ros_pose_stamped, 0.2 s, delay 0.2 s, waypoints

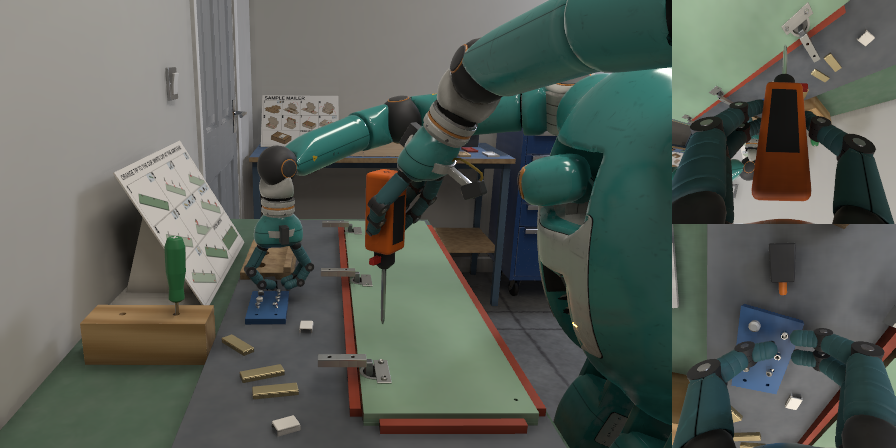R 583 -164 43, 0 0 -100, -94 -34 0, 12, tips 0 -15 129, 12 14 130, -12 15 130. L 414 107 252, 40 -35 -85, 65 76 -1, 35, tips 0 26 145, 12 -27 146, -12 -26 146. Base. Camera 498 859 461, -2 -96 -27, -100 2 1
right_pose: {position: {x: 0.5831, y: -0.1639, z: 0.0432}, orientation: {x: -0.820, y: 0.572, z: -0.002, w: 0.001}}
right_gripper: {position: 0.0125}
right_thumb: {thumb_x: 0.0000, thumb_y: -0.0153, thumb_z: 0.1292}
right_index: {index_x: 0.0115, index_y: 0.0139, index_z: 0.1303}
right_middle: {middle_x: -0.0115, middle_y: 0.0146, middle_z: 0.1305}
left_pose: {position: {x: 0.4142, y: 0.1071, z: 0.2515}, orientation: {x: 0.334, y: 0.901, z: -0.100, w: 0.259}}
left_gripper: {position: 0.0354}
left_thumb: {thumb_x: 0.0000, thumb_y: 0.0259, thumb_z: 0.1450}
left_index: {index_x: 0.0115, index_y: -0.0268, index_z: 0.1462}
left_middle: {middle_x: -0.0115, middle_y: -0.0265, middle_z: 0.1457}
base: {forward: 0.0000, left: 0.0000, turn_left: 0.000}

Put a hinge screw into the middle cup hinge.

right_pose: {position: {x: 0.5831, y: -0.1639, z: 0.0312}, orientation: {x: -0.820, y: 0.572, z: 0.002, w: 0.000}}
right_gripper: {position: 0.0126}
right_thumb: {thumb_x: 0.0000, thumb_y: -0.0159, thumb_z: 0.1291}
right_index: {index_x: 0.0115, index_y: 0.0136, index_z: 0.1298}
right_middle: {middle_x: -0.0115, middle_y: 0.0147, middle_z: 0.1304}
left_pose: {position: {x: 0.4140, y: 0.1067, z: 0.2522}, orientation: {x: 0.340, y: 0.898, z: -0.102, w: 0.259}}
left_gripper: {position: 0.0205}
left_thumb: {thumb_x: 0.0000, thumb_y: -0.0044, thumb_z: 0.1320}
left_index: {index_x: 0.0115, index_y: 0.0009, index_z: 0.1356}
left_middle: {middle_x: -0.0115, middle_y: 0.0002, middle_z: 0.1350}
base: {forward: 0.0002, left: -0.0004, turn_left: 0.000}
